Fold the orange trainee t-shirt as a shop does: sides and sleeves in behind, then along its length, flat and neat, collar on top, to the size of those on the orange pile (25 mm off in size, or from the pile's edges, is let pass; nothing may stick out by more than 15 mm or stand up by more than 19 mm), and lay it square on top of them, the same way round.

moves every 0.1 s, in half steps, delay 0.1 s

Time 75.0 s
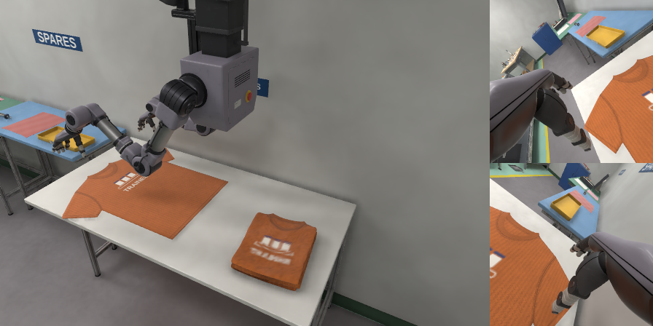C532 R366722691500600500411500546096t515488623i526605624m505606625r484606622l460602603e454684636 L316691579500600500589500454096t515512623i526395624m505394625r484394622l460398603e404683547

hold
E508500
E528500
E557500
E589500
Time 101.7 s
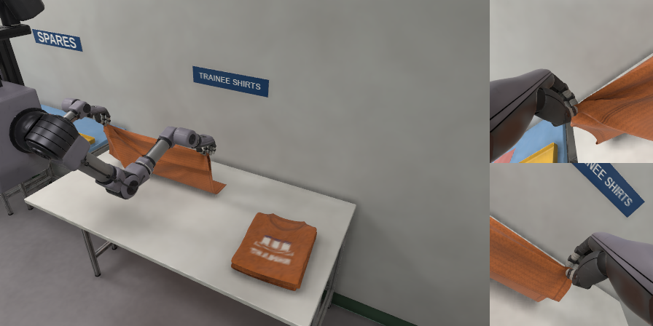C532 R455703601513596525543472585000t514545621i522560626m505560625r489553622l470554609e393679503 L317703672513596526456529415000t516456622i521442625m505441625r489446621l470445609e281676561

R491518480 L490520482
R489522481 L489520481
R491522480 L489520479
R488524477 L487524475
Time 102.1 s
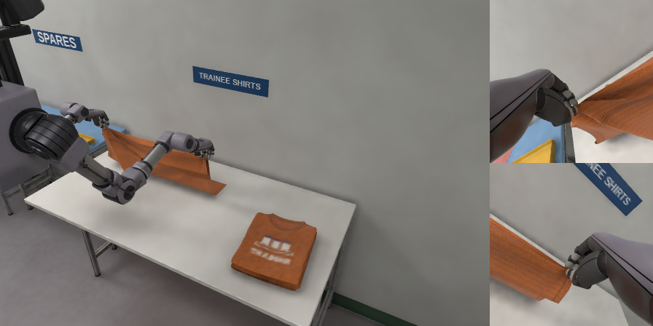C532 R453707597514595526544470585000t514545621i522560626m505560625r489553622l470554609e390682498 L315707668514595527457530415000t516456622i521442625m505441625r489446621l470445609e277679557

R486524473 L486526473
R485524471 L485524471
R484524468 L485524470
R483526466502500499500 L483526466
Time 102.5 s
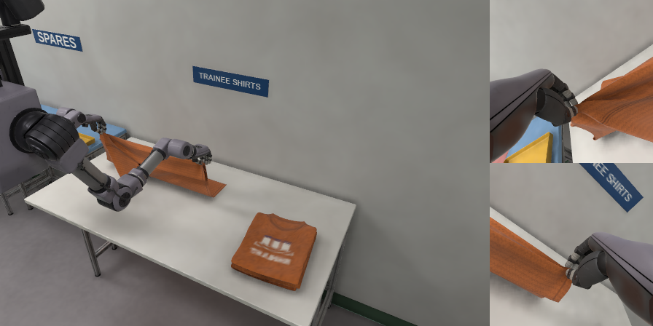C532 R450712591514595526544470585000t514545621i522560626m505560625r489553622l470554609e386686492 L311712662514595526457530415000t516456622i521442625m505441625r489446621l470445609e273683551

R483524466 L482524464502500499500
R482524464502500499500 L482522464
R481524462502500499500 L482524464502500499500
R481526462502500499500 L481526462502500499500
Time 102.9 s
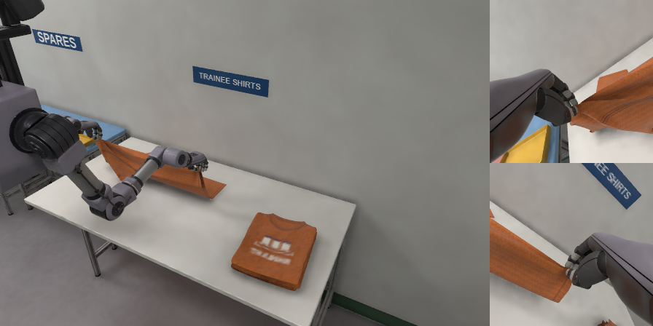C532 R446718584515595528544469584000t514545621i522560626m505560625r489553622l470554609e382690483 L308717655514595528457531415000t516456622i521442625m505441625r489446621l470445609e268687543

R482526464504500498500 L480526465504500498500
R482528464 L481526467
R483528466502500499500 L483528466502500499500
R484526468502500499500 L485528465502500499500
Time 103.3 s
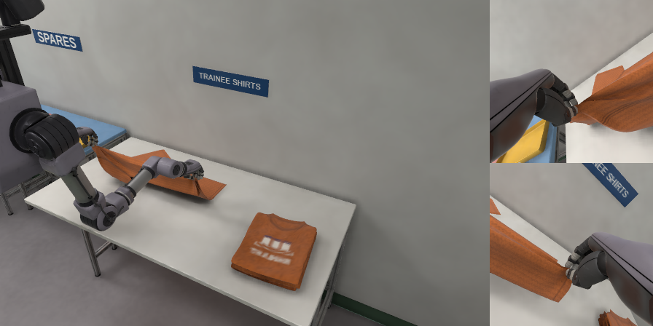C532 R442723576516594529543467584000t514545621i522560626m505560625r489553622l470554609e377693475 L304723647515594529457533416000t516456622i521442625m505441625r489446621l470445609e262690534

R485526470504500498500 L484528468503500497500
R485528470 L485526470
R485526470502500499500 L485526471504500498500
R488524473504500498500 L486524473
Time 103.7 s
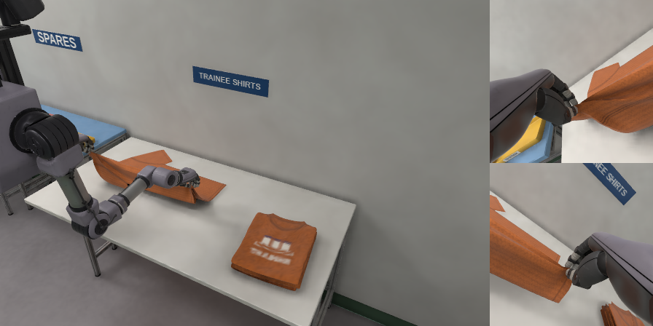C532 R439729569517594531543465583000t514545621i522560626m505560625r489553622l470554609e373694467 L300729640516594531458535417000t516456622i521442625m505441625r489446621l470445609e258691527

R489524474 L486524473502500499500
R488524477502500499500 L488522477504500498500
R489520479504500498500r500499500 L489522479
R491520480 L489520481502500499500
